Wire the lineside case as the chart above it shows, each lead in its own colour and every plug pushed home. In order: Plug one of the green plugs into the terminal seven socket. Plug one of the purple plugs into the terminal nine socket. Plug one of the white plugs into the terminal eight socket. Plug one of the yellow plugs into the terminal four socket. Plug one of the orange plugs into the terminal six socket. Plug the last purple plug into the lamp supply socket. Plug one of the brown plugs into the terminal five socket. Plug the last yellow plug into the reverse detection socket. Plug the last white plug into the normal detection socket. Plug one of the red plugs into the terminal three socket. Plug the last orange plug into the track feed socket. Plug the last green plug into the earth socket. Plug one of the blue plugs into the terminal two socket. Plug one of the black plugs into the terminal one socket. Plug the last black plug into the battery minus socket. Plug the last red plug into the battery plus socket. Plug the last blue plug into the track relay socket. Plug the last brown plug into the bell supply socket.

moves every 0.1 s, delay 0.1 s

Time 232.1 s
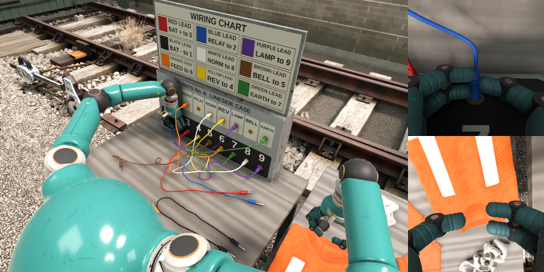C538 R583669358500600500434500575022t500480629i512518631m488519630e558623288 L466702521505600508424499565004t500511629i512491629m488488632e398640480

Lt500508501i500490501m500493498
L499501499t500509501i500489501m500492499
Lt500508501
Lt500503500i500497501m500498501
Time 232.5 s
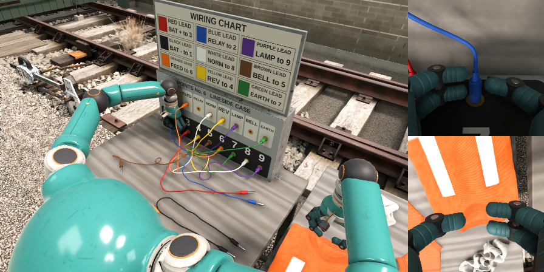C538 R583669357500600500434500575022t500480629i512518631m488519630e558623288 L466702521505600508424499565022t500520630i512481630m488481630e398640480

Lt500499500
L500498499
L499494498t500499500i500501500
L493490497499501500500
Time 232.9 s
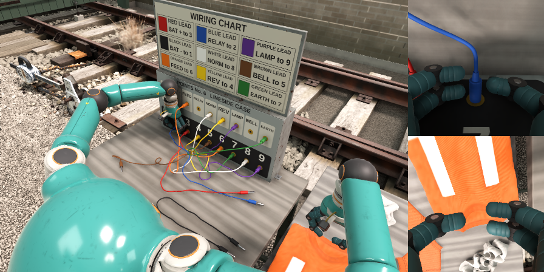C538 R583669358500600500434500575022t500480629i512518631m488519630e558623288 L466701521505600508424499565022t500520630i512481631m488481631e398640480

L484488495
L476483490498502501500
L469477482496504502500
L466474473496506502500
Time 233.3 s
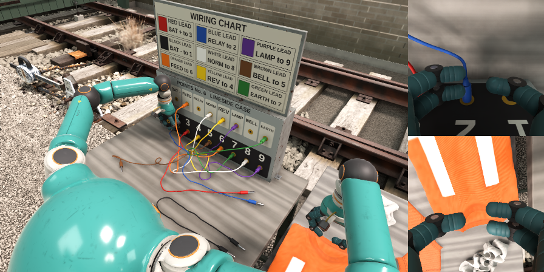C538 R583669358500600500434500575022t500480629i512518631m488519630e558623288 L458695517504600506426499567021t500520630i512481631m488481631e391637479

L468475465497508502500
L471477461497510503500
L474479459497511503500
L479481459498512502500
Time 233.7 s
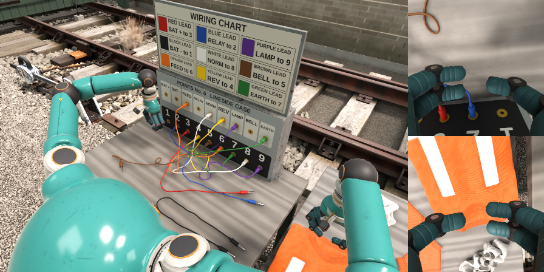C538 R583669357500600500434500575022t500480629i512518631m488519630e558623288 L444684501501600502435500576021t500520630i512481631m488481631e375631475

L485484457498513501500e480489489
L496487453499515501500e488489492
L506489447499516500500
L514491445499517500500
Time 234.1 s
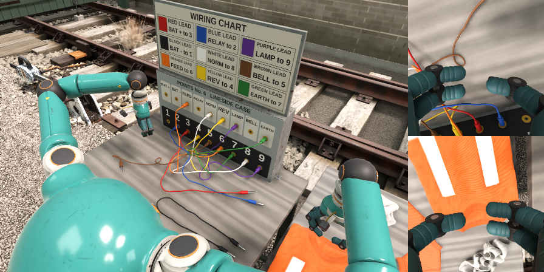C538 R583669357500600500434500575022t500480629i512518631m488519630e558623288 L440677478500600501456499590021t500520630i512481631m488481631e366625470

L521492446499518500500
L526495450499517500500
L528498456499515500500
L530500460499514500500
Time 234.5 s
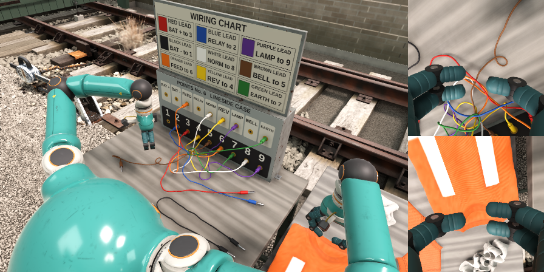C538 R583669357500600500434500575022t500480629i512518631m488519630e558623288 L449674458500600501477499597021t500520630i512481631m488481631e374624473

L533500461499514500500e548494507
L535500461499514500500
L537500461500513500500
L538500461500513500500
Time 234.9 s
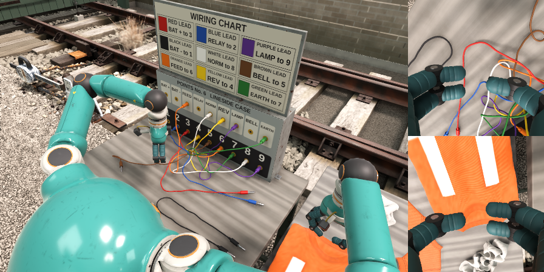C538 R583669357500600500434500575022t500480629i512518631m488519630e558623288 L464675440499600500499500600021t500520630i512481631m488481631e395622476

L539500461499513499500
L539500462499513499500
L538500463500514499500
L538502463500514499500
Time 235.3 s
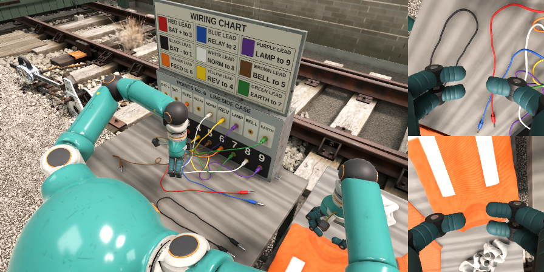C538 R583669358500600500434500575022t500480629i512518631m488519630e558623288 L481674423500600500519500598021t500520630i512481631m488481631e422622473

L539504462500514500500
L540507462500514500500e547502472
L540511463500514499500e544504469
L539513465499514499500e539507469
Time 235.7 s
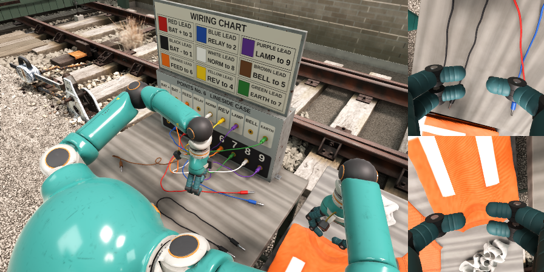C538 R583669357500600500434500575022t500480629i512518631m488519630e558623288 L501678404499600500542500591021t500520630i512481631m488481631e449623458

L537515466499513499500
L535519468500512499500
L532522470500511499500
L529527472500510499500
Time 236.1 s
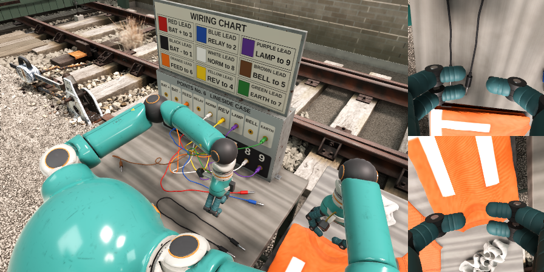C538 R583669357500600500434500575022t500480629i512518631m488519630e558623288 L516686390499600500559501581021t500520630i512481631m488481631e464628443

L526536475499508500500
L521537480499506500500
L515532485499505499500
L509520491500503499500
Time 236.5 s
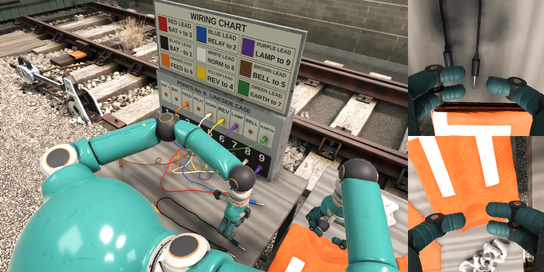C538 R583669357500600500434500575022t500480629i512518631m488519630e558623288 L526701380499600499567501574021t500520630i512481631m488481631e472637432

L503509497
hold
hold
hold
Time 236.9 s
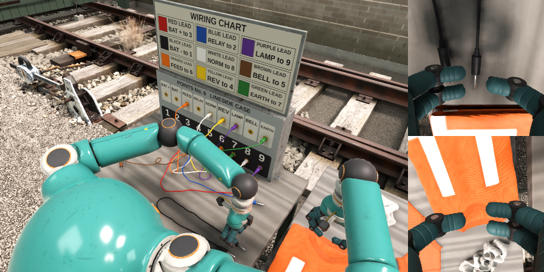C538 R583669357500600500433500575022t500480629i512518631m488519630e558623288 L527703380499600499567501574021t500520630i512481631m488481631e473639431

L499509504
L497519507
L497523506
L498521503
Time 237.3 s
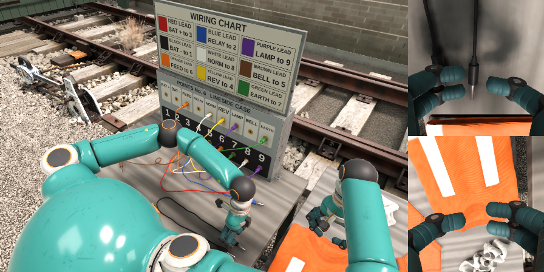C538 R583669357500600500434500575022t500480629i512518631m488519630e558623288 L526708381499600499567501574021t500520630i512481631m488481631e472641432

L499517501
L500513500t500496500i500504500m500504500
L500507500i500505500m500505500
L499504501500501500500i500505500m500505500
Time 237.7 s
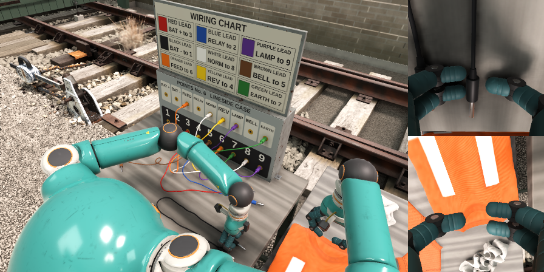C538 R582669357500600500434500575022t500480629i512518631m488519630e558623288 L526714382499600499567501574016t500517629i512484630m488484630e472645433

L500504501t500497500i500505500m500505500
L500504501i500505500m500505500
Lt500498501
Lt500502501i500499501m500499501
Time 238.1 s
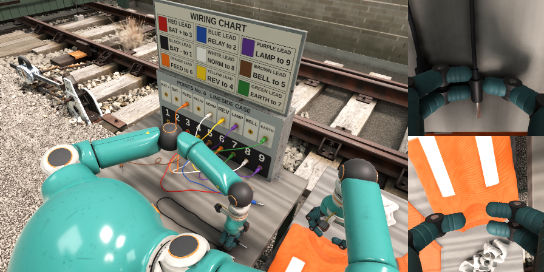C538 R583669357500600500434500575022t500480629i512518631m488519630e558623288 L526715382500600499568501573010t500515629i512488630m488488630e472645433

Lt500492496i500506497m500506497
Lt500484489i500513492m500513492
Lt500478484i500519488m500519488
Lt500478484i500519488m500520488
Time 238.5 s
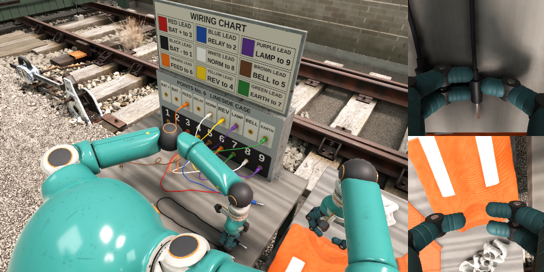C538 R583669357500600500434500575022t500480629i512518631m488519630e558623288 L526715382499600499568501573006t500512627i512490629m488489629e472645433

L500500501t500479485i500519489
L500495502500499500500
L499486504500496500500
L497476506500492500500t500478484i500520488m500521488
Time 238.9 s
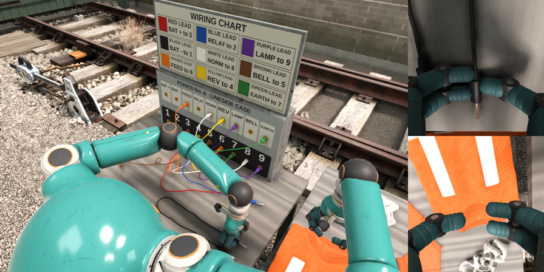C538 R583669358500600500434500575022t500480629i512518631m488519630e558623288 L526713382499600499567501574005t500512627i512490629m488489629e472645434

L489467513500486500500
L479462523500481500500
L471466530500481500500
L466473533500482501500
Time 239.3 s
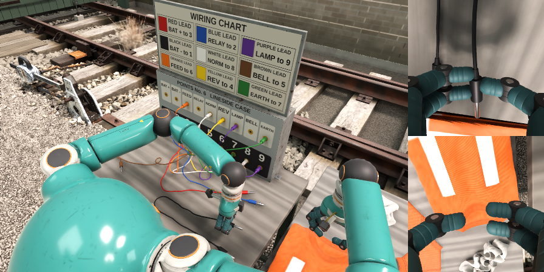C538 R583669357500600500434500575022t500480629i512518631m488519630e558623288 L517697392501600499545501589005t500512628i512490630m488489630e464634445

L463478534500483501500
L462482535500485501500
L461486536500486501500
L461489538500486501500
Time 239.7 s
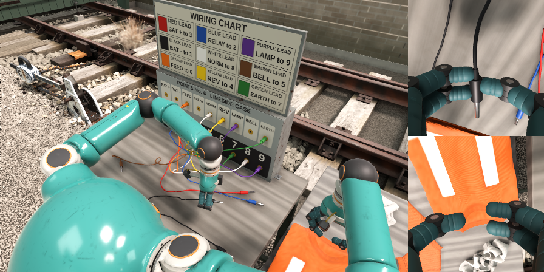C538 R583669357500600500434500575022t500480629i512518631m488519630e558623288 L500689408501600499522501597005t500512628i512490630m488489630e447628461

L461492539500487501500
L461493539500488501500
L462494539500488501500
L462496540500488501500
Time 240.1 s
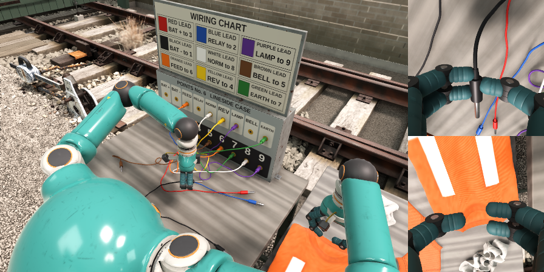C538 R583669358500600500434500575022t500480629i512518631m488519630e558623288 L485686423501600499505501600005t500512628i512490630m488489630e430627471

L462498541501488501500
L463499542501488501500
L465500542500488500500e443497504
L466501543500488500500t500477483i500521487m500522486
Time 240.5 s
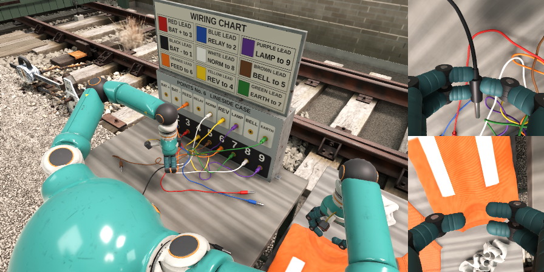C538 R583669357500600500434500575022t500480629i512518631m488519630e558623288 L466685444501600499484501599005t500512628i512490630m488489630e399626477

L467502544500488501500
L468504545500488501500
L470505546501487500500
L472506547501487500500
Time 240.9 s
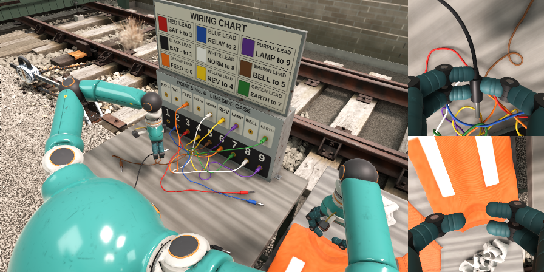C538 R583669357500600500434500575022t500480629i512518631m488519630e558623288 L454686461501600499468501595005t500512628i512491630m488489631e382627476

L474508549500487501500
L477509549500487501500
L481511551501486500500
L486513552501486500500e496503499
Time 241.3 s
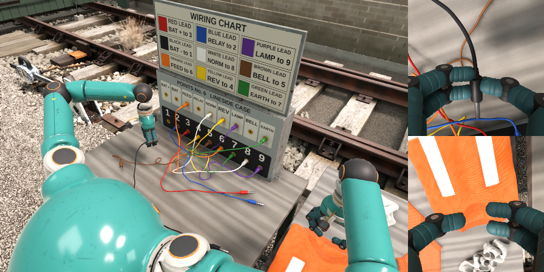C538 R583669357500600500434500575022t500480629i512518631m488519630e558623288 L442691486501600499447501585005t500512628i512491630m488489631e368630472

L492515552501485501500
L499515552501485501500
L507518551501485500500
L514518548501486500500
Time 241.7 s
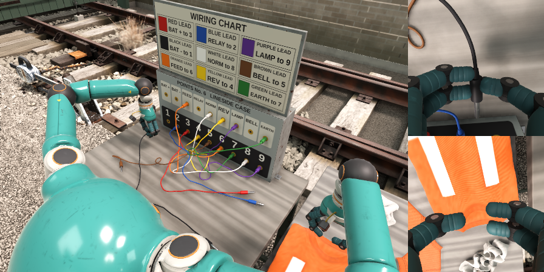C538 R583669357500600500434500575022t500480629i512518631m488519630e558623288 L440698509500600499429501570005t500512628i512491630m488489631e374634475

L516515537501490500500
L515511525501494500500
L510505512501497500500
hold
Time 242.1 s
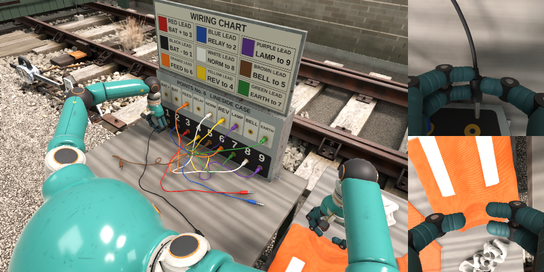C538 R583669358500600500434500575022t500480629i512518631m488519630e558623288 L446703521500600499421501562005t500512628i512491630m488489631e385638479

L501500500
L500500500501500500500
hold
L501500501500501500500
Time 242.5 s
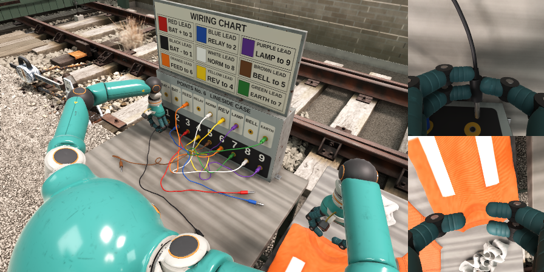C538 R583669357500600500434500575022t500480629i512518631m488519630e558623288 L446703521500600500421500562005t500512628i512491630m488489631e385638479

L506499506500505500500
L510498511500508500500
L510500511500506500500
L508502509501503499500
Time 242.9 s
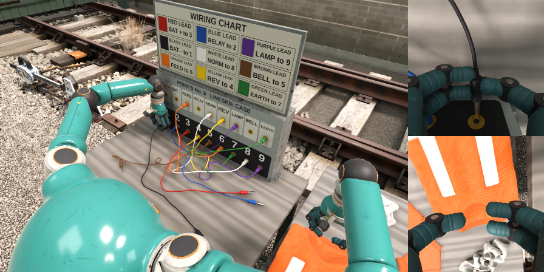C538 R583669357500600500434500575022t500480629i512518631m488519630e558623288 L449702525500600500426500568005t500512628i512491630m488489631e389639479

L507501509503501498500
L508499510504500496500
L509499512506500495500
L510499513507500495500
